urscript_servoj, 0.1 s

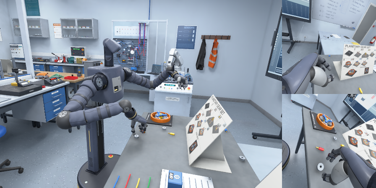R joints 15 66 -17 124 84 -68 -21, 416 -253 49, 0 0 -100, 52 85 0, 42, tips 15 18 124, 24 75 125, 6 76 125, -10 40 66, -22 39 60. L joints 49 48 -22 109 67 -70 68, 594 198 255, 17 -75 -64, -97 -22 0, 4, tips 15 -33 124, 15 -61 125, 7 -44 74, -10 -41 66, -22 -39 60. Torso joints 660. Base. Camera 771 -1105 562, -36 89 -28, 92 38 3
servoj([0.2686, 1.1577, -0.2892, 2.1647, 1.4658, -1.1853, -0.3720]) # right
rq_move(143) # right
set_thumb([0.015, 0.018, 0.124]) # right
set_index([0.024, 0.075, 0.125]) # right
set_middle([0.006, 0.076, 0.125]) # right
set_ring([-0.010, 0.040, 0.066]) # right
set_little([-0.022, 0.039, 0.060]) # right
servoj([0.8601, 0.8400, -0.3861, 1.9017, 1.1615, -1.2248, 1.1858]) # left
rq_move(243) # left
set_thumb([0.015, -0.033, 0.124]) # left
set_index([0.015, -0.061, 0.125]) # left
set_middle([0.007, -0.044, 0.074]) # left
set_ring([-0.010, -0.041, 0.066]) # left
set_little([-0.022, -0.039, 0.060]) # left
set_torso([0.660])
set_base([0.000, 0.000, 0.0000])

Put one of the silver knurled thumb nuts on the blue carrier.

servoj([0.2465, 1.1598, -0.2901, 2.1704, 1.4540, -1.1686, -0.3740]) # right
rq_move(142) # right
set_index([0.024, 0.076, 0.125]) # right
set_ring([-0.009, 0.040, 0.066]) # right
set_little([-0.021, 0.038, 0.059]) # right
rq_move(244) # left
set_little([-0.021, -0.039, 0.060]) # left
set_base([0.000, 0.000, 0.0003])
